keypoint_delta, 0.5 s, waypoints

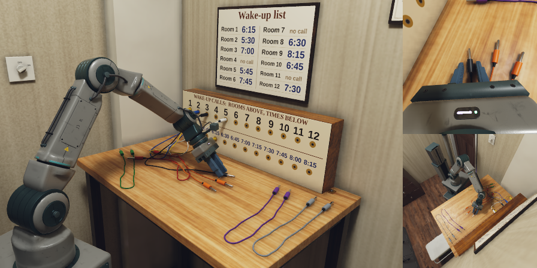R 78 482 1059, 60 76 -25, -39 0 -92, 29. Camera 497, 0 31 95, 100 -2 0

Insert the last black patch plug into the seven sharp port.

R500501499490500474512500527
